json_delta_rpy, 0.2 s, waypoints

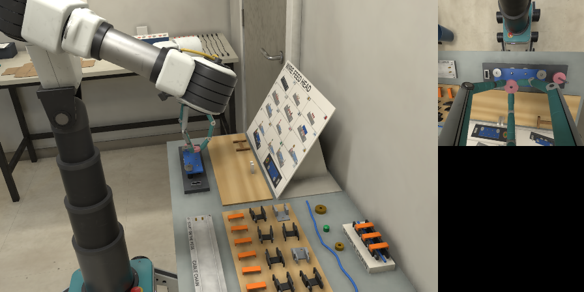R 341 21 94, -3 -13 -99, 49 86 -12, 27, tips 0 -19 199, 18 11 199, -18 11 199. Camera 279 -1098 715, 11 87 -49, 99 -15 -5

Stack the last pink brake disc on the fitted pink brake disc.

{"arm": {"position": {"x": -5.3, "y": 68.0, "z": 9.0}, "rotation": {"roll": 3.8, "pitch": -1.4, "yaw": -5.0}, "grip": 0.07, "thumb": {"thumb_x": 0.0, "thumb_y": 12.4, "thumb_z": -3.9}, "index": {"index_x": -15.5, "index_y": -10.1, "index_z": -5.3}, "middle": {"middle_x": 15.7, "middle_y": -10.0, "middle_z": -5.5}}}
